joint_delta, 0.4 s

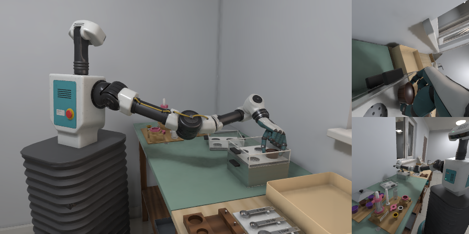R joints 33 65 53 5 -100 56, 251 -807 118, -42 0 -91, -24 -96 12, 34, tips 15 13 124, 15 79 125, 6 45 63, -10 43 56, -22 42 51. Torso joints 249. Base. Camera -805 -923 521, 86 45 -25, 47 -88 -1

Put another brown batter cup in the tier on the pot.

R504500499497500498508t500495500i500506500m500499509r500498507l501497505 B500500500
